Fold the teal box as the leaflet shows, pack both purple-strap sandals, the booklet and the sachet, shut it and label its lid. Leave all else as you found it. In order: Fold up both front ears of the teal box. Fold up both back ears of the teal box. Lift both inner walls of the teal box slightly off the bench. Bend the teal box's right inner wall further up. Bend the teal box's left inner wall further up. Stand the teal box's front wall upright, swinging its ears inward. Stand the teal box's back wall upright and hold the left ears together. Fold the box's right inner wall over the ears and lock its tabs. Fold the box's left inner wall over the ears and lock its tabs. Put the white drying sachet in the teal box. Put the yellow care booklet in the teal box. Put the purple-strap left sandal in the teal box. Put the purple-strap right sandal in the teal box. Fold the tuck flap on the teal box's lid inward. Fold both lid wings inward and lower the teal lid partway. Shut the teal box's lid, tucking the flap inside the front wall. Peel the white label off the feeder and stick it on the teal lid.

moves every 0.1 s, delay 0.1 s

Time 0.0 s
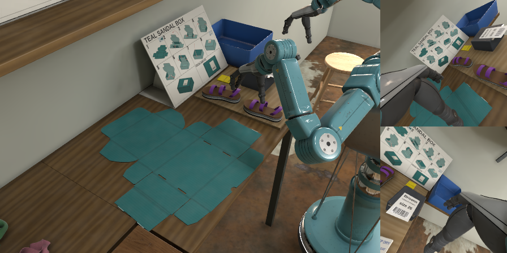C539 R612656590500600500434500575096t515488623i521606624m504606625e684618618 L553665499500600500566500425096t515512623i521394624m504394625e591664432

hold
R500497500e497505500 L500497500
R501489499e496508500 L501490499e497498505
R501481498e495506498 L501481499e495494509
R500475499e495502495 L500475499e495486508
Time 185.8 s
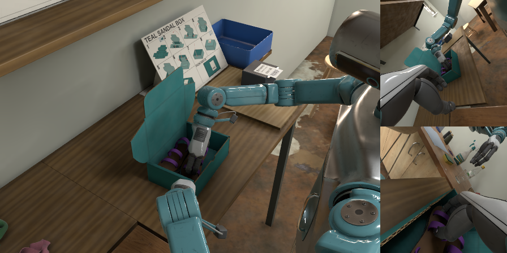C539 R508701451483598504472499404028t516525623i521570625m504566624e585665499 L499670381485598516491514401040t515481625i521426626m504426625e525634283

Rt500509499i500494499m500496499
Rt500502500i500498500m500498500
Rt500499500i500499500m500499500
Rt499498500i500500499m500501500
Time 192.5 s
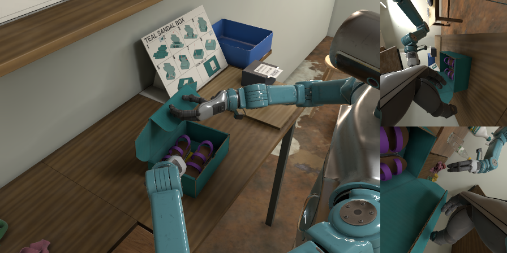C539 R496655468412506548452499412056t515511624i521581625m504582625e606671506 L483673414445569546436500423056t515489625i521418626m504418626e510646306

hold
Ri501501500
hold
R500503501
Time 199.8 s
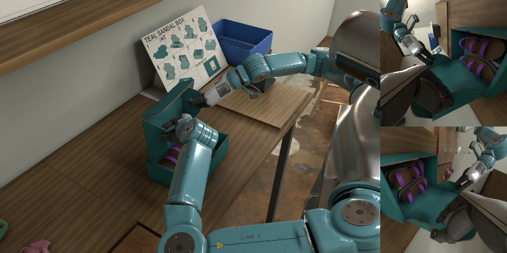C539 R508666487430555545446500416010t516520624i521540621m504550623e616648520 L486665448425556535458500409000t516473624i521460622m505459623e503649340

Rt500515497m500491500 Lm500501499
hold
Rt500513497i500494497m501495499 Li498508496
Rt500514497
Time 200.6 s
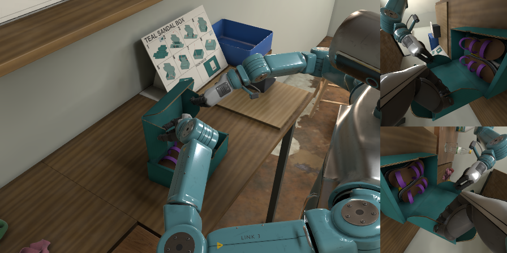C539 R508666487430555545446500416000t516527624i520540621m505541623e615648520 L486665448425556535458500409000t516472624i521459622m505458623e503649340

R501502496 L504502500500499500500
R504505492500499500500 L508504498500499501500
R509509490502499504500 L513508496502500505500
R514513491505500508500 L515512493504500509500
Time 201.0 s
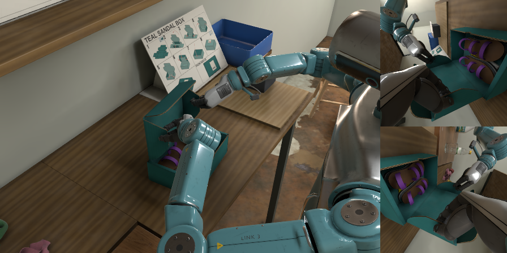C539 R509667485429555545446500416000t516527623i520540622m505541623e617649519 L488666448423554535459500409000t516472624i521459622m505459623e504652340

R517517490507500511500 L518516491505500512500
R518520490509499513500 L518519491506500514500
R517523490509499514500 L518523491507500515500
R516526491509500514500 L516525492507500515500e519534486
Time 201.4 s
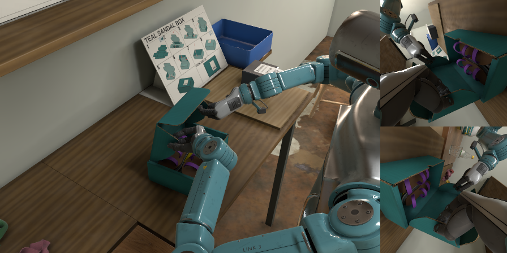C539 R516672481421536550446500416000t516527623i520540622m505541622e627658517 L495672444415537538459500409000t516472624i521459622m505459622e510665335

R513526492508500513500 L514526493507500514500t502484495i498509495
R510526493507500512500 L511525495506500514500
R508525494507500511500 L509525496505500512500
R507524496506500509500t502514497i498491495m499500500 L507524497504500510500
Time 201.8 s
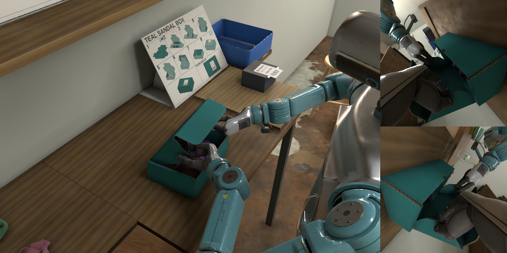C539 R520682479417515553446500416000t515527623i520541622m505541622e636671509 L501681441410515540459500409000t516472624i520458622m505459622e519677330

R505516498504500505500 L504516498502500506500
R502507499
R500502499i498490495m500501501 Lt503485496i499511494
hold
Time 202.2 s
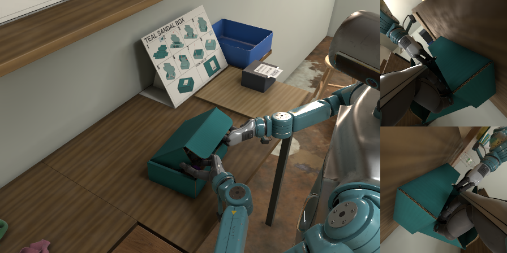C539 R522686478416507554446500416000t516528624i521541622m504541622e640676505 L502686441409507541459500409000t516471623i520458623m505459622e523681328

L500501500t502489497i499509496m499500500
Rm501498498 L499500498t500496499i500503499m499500500
L498500496t499500500i500499500m500499500
L496499494t500501500
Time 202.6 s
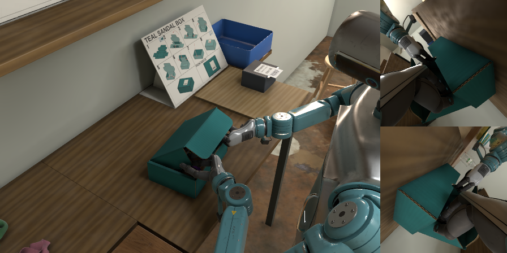C539 R522686478416507554446500416000t516527624i520541622m505541622e640676504 L502686440409507541459500409000t516473624i520458622m504459622e522681327

L495499493t500501500i500497501m501498500
L496498493t500501499i500492502m500497500
L499498492t500503499i501487502m500491501
L504499491t499509500i501472501m500483502
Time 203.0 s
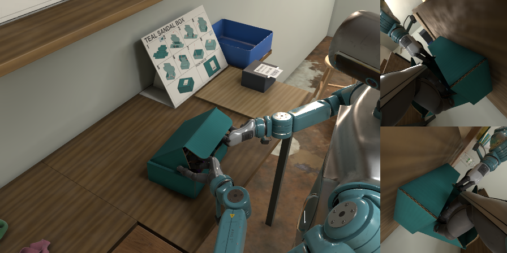C539 R522686478416507554446500416000t515527624i520541622m505541622e640676505 L501685437409507541459500409003t516475624i520457623m505456622e522680324

Rt503514496i498490494m499500500 L510500490t499513501i501472501m500473503
L517500489t499516501i500475501m500472502
L522500488t500514500i500482501e507504491
L519500490t500507500m500487500e506503492
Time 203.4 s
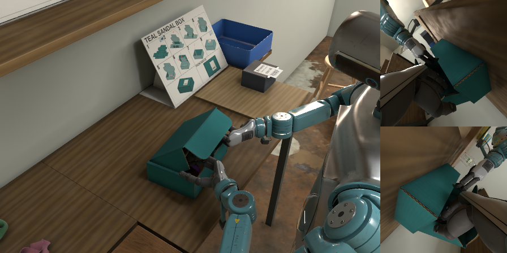C539 R522686478416507554446500416000t516527624i521540622m504541622e640676505 L506685433409508541459500409047t515489624i521426625m505427625e524681320

L514501492t500501500e505503494
L510500494t500497500e504503496
L508500496t500496500i500499500e503502497
L504500498t500496500m499499500
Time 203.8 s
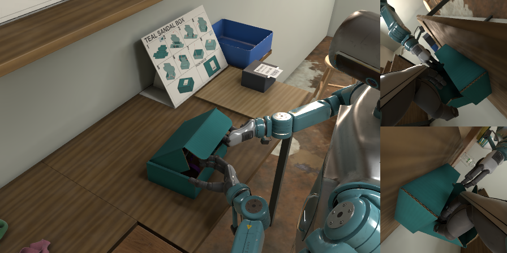C539 R522686478416507554446500416000t516528624i521541622m504541622e640676505 L512685429409507541459500409059t515492624i521419625m505419625e526682318

hold
hold
hold
L494499488500503499500
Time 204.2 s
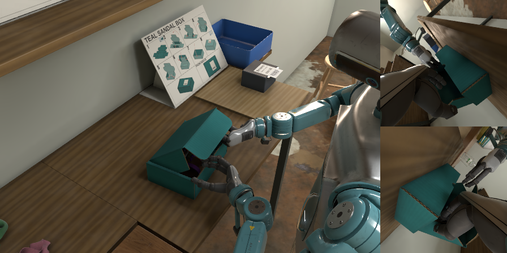C539 R522686478416507554446500416000t516528624i521541622m504541622e640676504 L512685429409507541459500409056t515489624i521418625m504418625e526682318

L488498476499506497500
Ri498489494m500500501 L482496464497508495500
L477493460497509492500
L475485471497504482500
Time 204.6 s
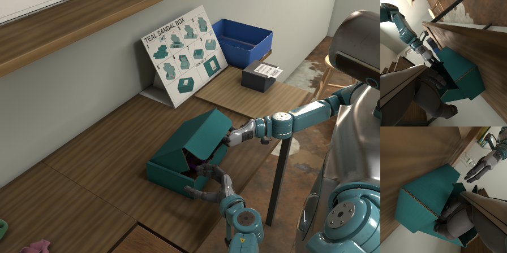C539 R522686478416507554446500416000t516528624i520541622m504542623e640676504 L506684416415515550450500414056t515489624i521418625m504418625e524668300

L474477487497497471500
L476471501498491465500
L478470508497488462500e471459518
L479470512497487461500e472460524
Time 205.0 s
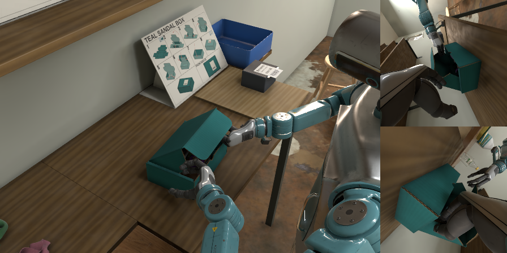C539 R522686478416507554446500416000t515528624i520540622m504542623e640676504 L496674414427555541463519409056t515489624i521418625m504418625e514650301

L480470513497487461500
L487472518497484463500
L497474523497481466500
L511479531496477471500
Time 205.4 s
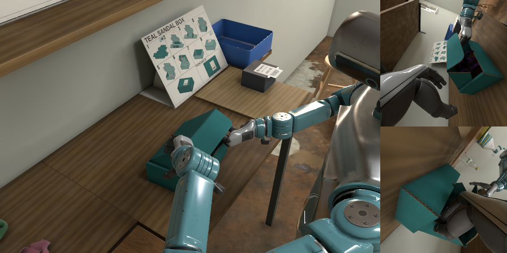C539 R522686478416507554446500416000t515528624i520540622m504542623e640676505 L491663421459588524499525403056t515489624i521418625m504418625e504638315

Ri498488493 L521483537495473475500
L526485541495471477500e491482571
L526486540495472479500
L525493537495476482500
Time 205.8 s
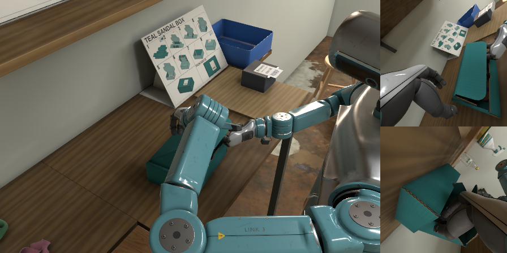C539 R522686478416507554446500416000t515527624i520540622m504542623e640676504 L502657436487599505544511411056t515489624i521418625m504418625e501631343

L522502533496482486500
L516510524498490492500
L511514516
L509517512
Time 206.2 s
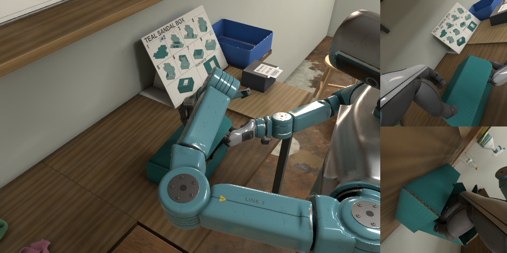C539 R522686478416507554446500416000t515527624i520540622m504542623e640676504 L510660447500600500559500419056t515489624i521418625m504418625e503630359

L508516511
Rm501498498 L505510507
hold
L500501500
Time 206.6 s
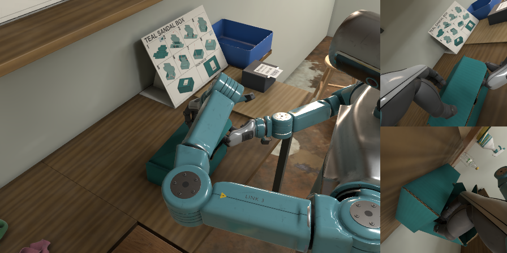C539 R522686478416507554446500416000t515527624i520540622m505541623e640676504 L513664450499600500559500419056t515489624i521418625m504418625e504633362

hold
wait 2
R500500501t502507499i499494497m500499500
R501499503t500501500i500500501m500499500
R502498505t500499500i500501500m500501500
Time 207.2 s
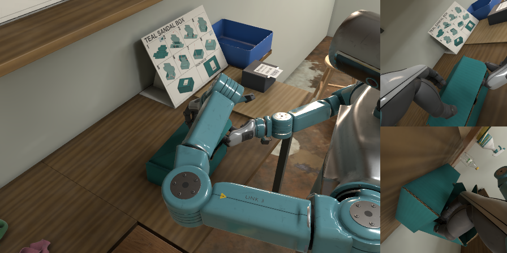C539 R522686478416507554446500416000t515527624i520540622m505541623e640675505 L513664450499600500559501419056t515489624i521418625m504418625e504633362

R503498505t500499500i500502501m500502500
R504498505t500498500i500502501m500503500
R505498504t500498500i500503501m500503500
R509499500t500493500i501516502m500514501
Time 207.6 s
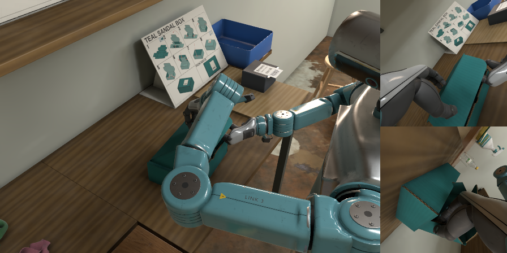C539 R524686480416507554446500416004t515525624i520543623m505544623e642673506 L513664450500600500559501419056t515489624i521418625m504418625e504633362

R514499496t500489500i502530500m500521502
R519499491t500485500i501535499m500525502e515495499
R522499488t500484500i500526500m499523501e517495498
R520500489i499515502m499519501e516497496
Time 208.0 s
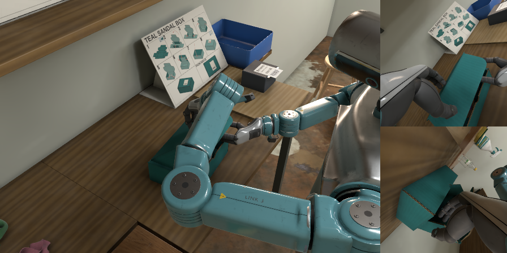C539 R530685478416507554446500416042t515512624i522572623m505567625e648671505 L513664450499600500559501419056t515489624i521418625m504418625e504633362

R515500492t500496500e512499496
R511500494t500501500e509499497 Li500500501
R508500496t500504500e507499498
Rt500504500m500501500e504499499
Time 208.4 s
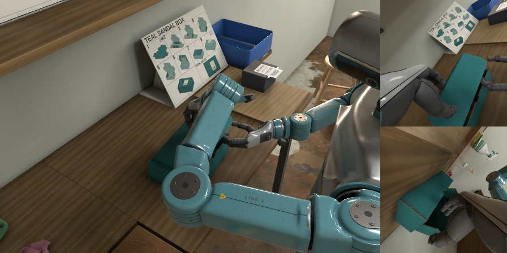C539 R536685474416507554446500416061t515506624i521582626m504581625e652671504 L513664450500600500559501419056t515489624i521418626m504418625e504633362

R501500499t500505500
Li501500500
hold
R501500502
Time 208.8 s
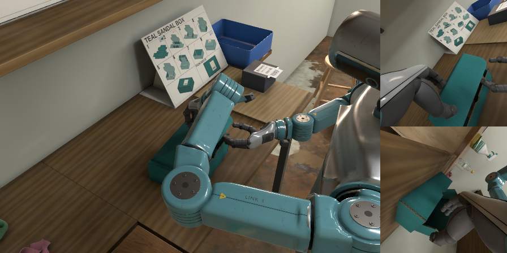C539 R537685474416507554446500416057t515511624i521582626m504582625e653671504 L513664450499600500559501419056t515489624i521418626m504418625e504633362

R507500509500504501500
R513499519500509501500 Li500500499
R515497534499515500500
R511496547498520498500e507486507 Li500501499
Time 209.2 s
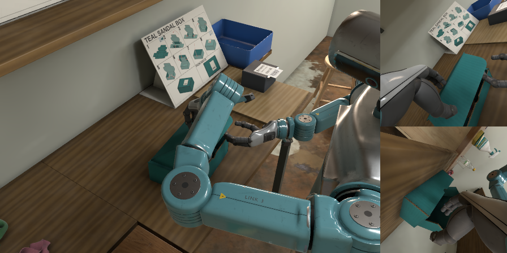C539 R541685480421507561439500421056t515511624i521582626m504582625e658668503 L513664450499600501559501419057t515489624i522417625m504418625e504633362

R500493555492524494500e490489513 L500500500
R490489555485527490500e474494517
R489488544480523485500
R492487529478516482500
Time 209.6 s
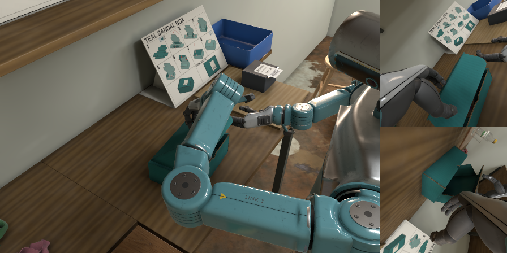C539 R541682503448525582415498447056t515511624i521582626m504582625e649663510 L513664450499600500559501419056t515489624i522418625m504418625e504633362

R495487510478504480500 Li500500501
R495488495478492480500
R486490493479485481500 Li499500501
R474491497479481483500
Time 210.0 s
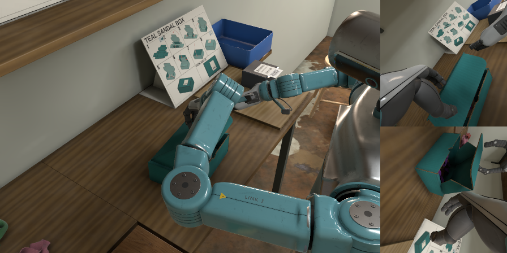C539 R539679506461562569416507447056t515511624i521582626m504582625e640652518 L513664450499600500559501419056t515489624i521417626m504418625e504633362

R461492504480480485500
R452493509481481486500 Li500501500
R448496509482482486500
R448500505485484488500
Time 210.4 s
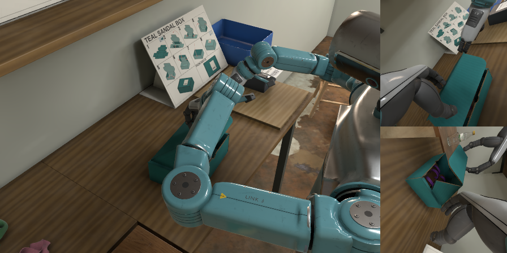C539 R522677507464585537435506424056t515511624i521582626m504582625e615655517 L513664450499600500559501419056t515489624i521417626m504418625e504633362

R450505501487488489500 Li500501499
R451513492490492490500
R451521482492496491500
R456525473495499492500
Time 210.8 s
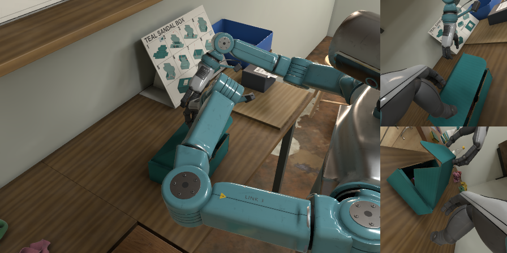C539 R501680504474595514450499413056t515511624i521582626m504582625e586653507 L513664450499600500559501419056t515489624i521418625m504418625e504633362

R464523467497501493500
R473519464498501494500 Li501501500
R480515463498501496500
R484512462498501497500
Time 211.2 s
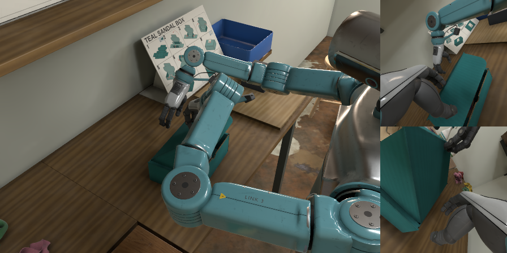C539 R487689490484598508451499413056t515511624i521582626m504582625e571651495 L513664450499600500559501419056t515489624i521418625m504418625e504633362

R486511463499501497500
R492511472 Li500501501
R501511483500500499500
R505509493
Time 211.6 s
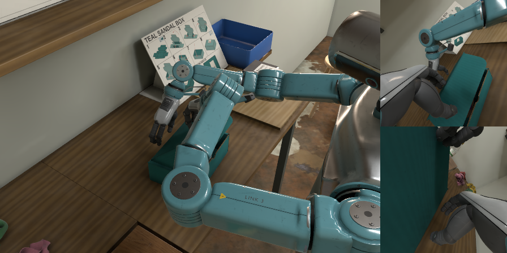C539 R483694476488599507450500413056t515511624i521582626m504582625e568654489 L512664450499600500559501419056t515489624i522418625m504418625e504633362

R503504498499500500500
hold
hold
hold
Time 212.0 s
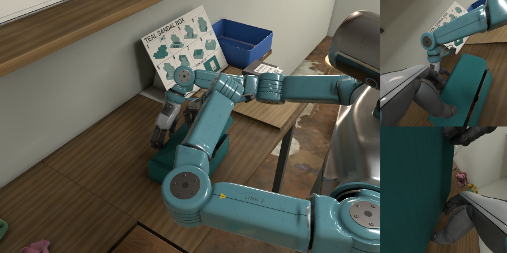C539 R484695475488599506450499413056t515511624i521582626m504582625e569655489 L513664450499600501559501419056t515489624i521418626m504418625e504633362

hold
Li500500499
R500500501
hold
Li499501500
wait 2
L504507499510500508500
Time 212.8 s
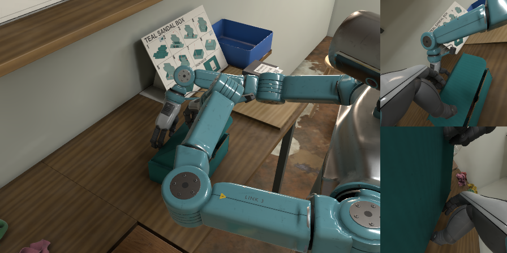C539 R484695475488599506450499413056t515511624i521582626m504582625e569655489 L513664450499600500559501419056t515489624i520418625m504418625e504633362

L508513497520500515500
L507516495522502515500i501500500
L503516497519503513500e499525476
L497516501512502508500
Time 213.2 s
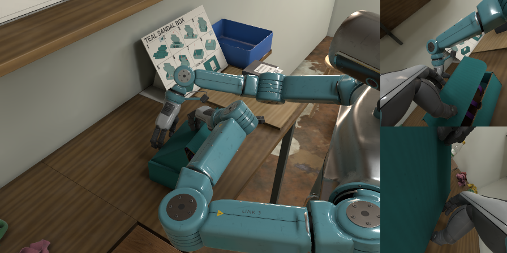C539 R484695475488599506450499413056t515511624i521582626m504582625e569655489 L514670450480594528554535423056t515489624i521418625m504418625e503643352

L493515504t500499500
R500500500 L489514506497500498500
L488514507493499495500i500501501
L493514504
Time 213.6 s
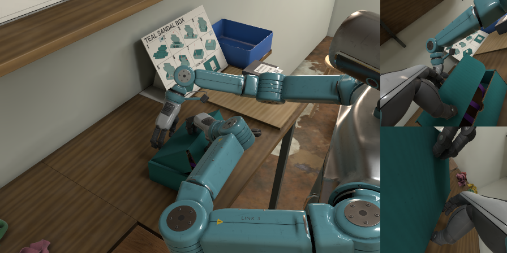C539 R484695475488599506450499413056t515511624i521582626m504582625e569655489 L511675452481594528554534423058t516490624i521417625m504418625e504645352

L499515501499500500500t499498500
L504515497502500502500t499497500
L506515496503500503500t499495500i500501500m500501500
L507514496t500491500i500504500m500502500
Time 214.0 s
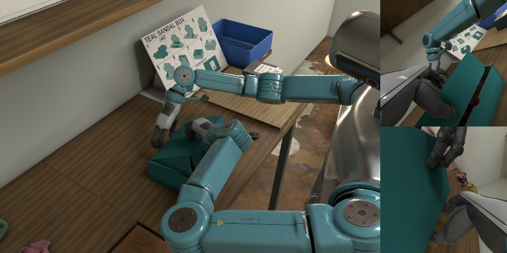C539 R484695475488599506450499413056t515511624i521582626m504582625e569655489 L512680451479593529554536424059t516491624i521415626m504418625e505649351

L507512496499500500500
L508509496494499496500t500493500e500497505
L511506496490499492500t499496500i500506500m501503500e499491510
L511506496491499493500t499496499i500505499m501504499e500493510
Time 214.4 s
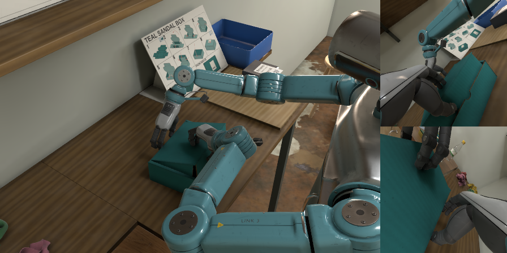C539 R484695475488599506450499413056t515511624i521582626m504582625e569655489 L515684450484596523556528422051t516484624i521417626m504418625e505649353

L509509496493499495500t499505500i500501499m501499500
L506511497494499496500m500498500
L503510499494500496500i500499500
L501509500494500496500i500499500
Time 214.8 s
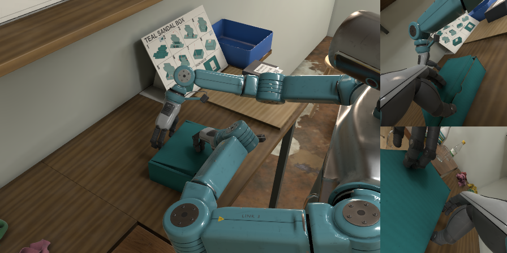C539 R484695475488599506450499413056t515511624i521582626m504582625e569655489 L518688448490599513558517421055t515488624i521418625m504417625e505649356

L500507501495500496500
L499506501496500496500
L499504501497500498500
hold
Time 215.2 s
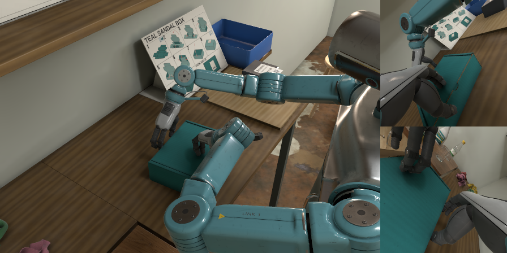C539 R484695475488599506450499413056t515511624i521582626m504582625e569655489 L518690448494600507559509420056t515489624i521417625m504417625e506649357

hold
R499492500 L500495500m500501501
R498483501 L500487499
R497475501 L498478496500501500500
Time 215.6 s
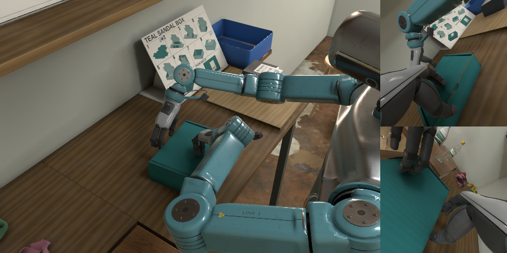C539 R483692475488599506450499413056t515511624i521582626m504582625e568653490 L518688448494600507559509420056t515489624i521417625m504418626e506648358

R497471500 L497474490500503500500
R502468500500501500500 L493478474500508502500m500500499e490485470
R511470501499502501500 L488485459500512503500e489487450
R529478502498503502500 L486490451500515504500e493490437
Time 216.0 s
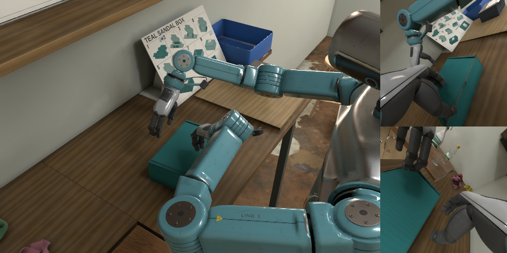C539 R485679475487599506449499414056t515511624i521582626m504582625e569649492 L515679438493599508550510414056t515489624i521417625m504418625e502642346

R545488502498505502500 L486491449500516504500e499491433
R554493503498506502500e550521535 L486491449500516504500e505490432
R556494502497506502500 L486492448500515503500e512489433
R555494501496505502500 L485492448500515503500e518486434
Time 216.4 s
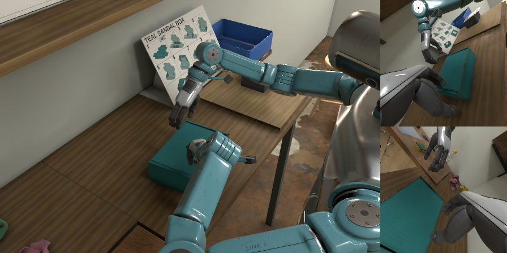C539 R505674476483598505442494419056t515511624i521582626m504582625e588657506 L509676416489599510529513405056t515489624i521417625m504418625e504638317

R555494501496505502500 L485492448500516503500
R555494502497505501500 L485492449500516504500
R554494502497506501500 L486491449500516504500
R554494502497506502500 L486492448500516504500
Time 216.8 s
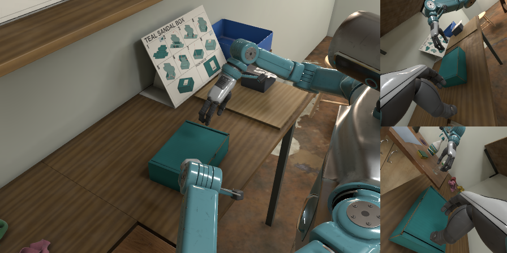C539 R528671477480598503436489424056t515511624i521582626m504582625e611659515 L503672395486598514505515401056t515489624i521417625m504418625e515633292

R551494502497505502500 L486493451500515503500
R532497501 L490495469500509502500
R511499501
hold
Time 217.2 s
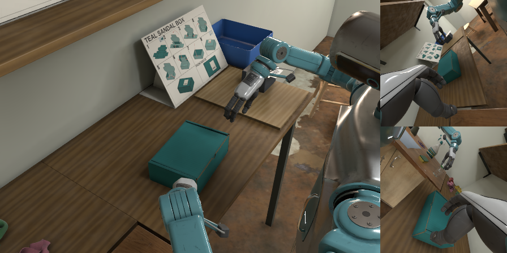C539 R542670477478598501433486427056t515511624i521582626m504582625e628655518 L499670381484597516491515402056t515489624i521417625m504418625e524631282

hold
B500499499
B501497489
B501494472
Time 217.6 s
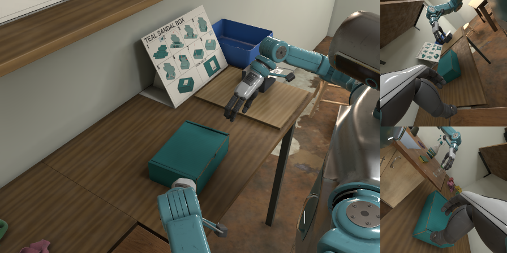C539 R543670478478598501432486428056t515511624i521582626m504582625e630655519 L499670383485597516490515402056t515489624i521417625m504418625e523631284

B502490456
L501500501 B503488448
B503489450
B502492463
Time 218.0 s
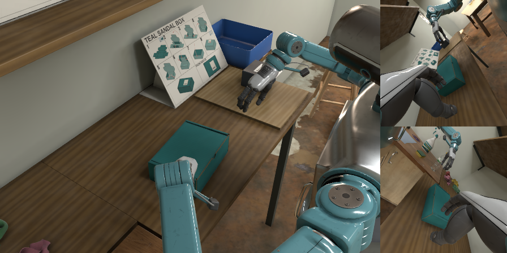C539 R558670493479598504422486439056t515511624i521582626m504582625e649655519 L501670405487598518476514404056t515489624i521417625m504418625e510631303

R500500498 B501497482
hold
hold
hold
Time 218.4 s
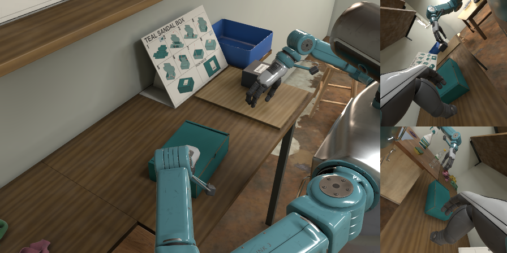C539 R562670495479598505420486441056t515511624i521582626m504582625e654655519 L501670408488598518473515405056t515489624i521417625m504418625e508631307

hold
hold
Rt500498500i500503500m500497499
Rt500492501i498510501m500483491
